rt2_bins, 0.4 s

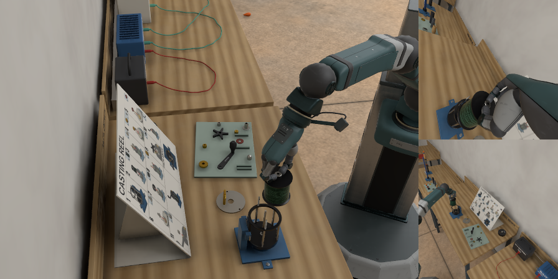R 688 -322 235, -1 1 -100, 88 -47 -1, 4, tips 18 33 107, 18 58 108, 6 44 63. Base. Camera 1394 -198 969, -69 -28 -66, -38 92 0

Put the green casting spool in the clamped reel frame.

0 140 120 111 128 128 128 255 128 128 128 128 128 128 128 128 128 128 128 128
